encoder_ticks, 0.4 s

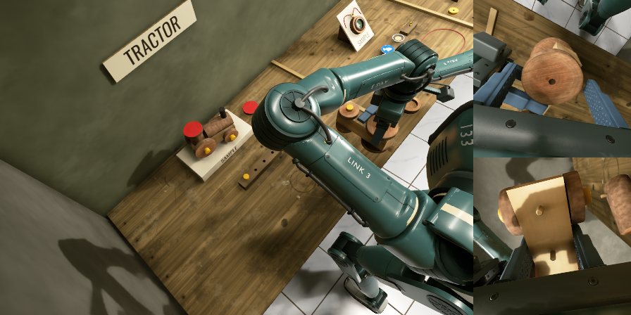R joints 27 54 -57 125 -40 28 1, 318 -11 140, 3 100 -1, -1 -1 -100, 47. L joints 117 12 -98 122 -68 75 -59, 268 -15 180, 0 0 -100, -27 96 0, 88. Torso joints 347. Base. Camera 140 469 827, 45 -24 -86, -68 -72 -16
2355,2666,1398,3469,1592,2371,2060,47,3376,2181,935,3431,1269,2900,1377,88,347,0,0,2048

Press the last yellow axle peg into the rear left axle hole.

2357,2667,1398,3471,1593,2369,2063,37,3411,2253,957,3422,1322,2947,1332,88,346,0,0,2048
